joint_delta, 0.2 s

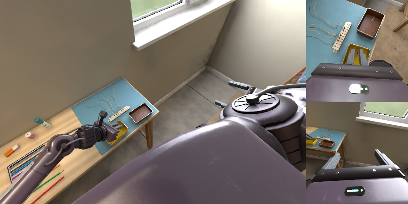R joints 45 128 -135 113 63 34 -113, 211 -514 226, 94 15 -32, 23 -95 21, 110. L joints 37 33 -70 101 -39 -28 -126, 439 -54 53, 26 -58 -77, -91 -41 0, 13. Torso joints 790. Base. Camera 110 -44 690, 45 -32 -83, -58 -81 0

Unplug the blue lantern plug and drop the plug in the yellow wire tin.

R500500500501500500500500 L514545530578446497558540 B500500500
